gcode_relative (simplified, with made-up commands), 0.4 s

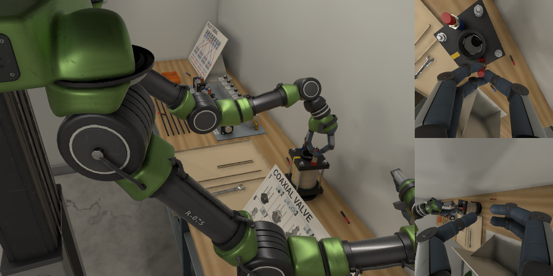R 737 -242 1189, 50 61 -61, 10 -75 -66, 20, tips 0 -19 129, 12 18 130, -12 18 131. L 757 112 1079, 2 0 -100, 68 -73 1, 0, tips 0 6 143, 12 -12 147, -12 2 142. Base. Camera 65 -679 1780, 29 78 -55, 94 -34 1

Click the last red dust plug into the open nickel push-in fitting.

T2 G91 G1 X-0.2 Y0.1 Z5.7
T2 M100 (thumb) 0.0 24.2 13.4
T2 M100 (index) 0.0 -24.7 11.4
T2 M100 (middle) 0.0 -9.9 6.4
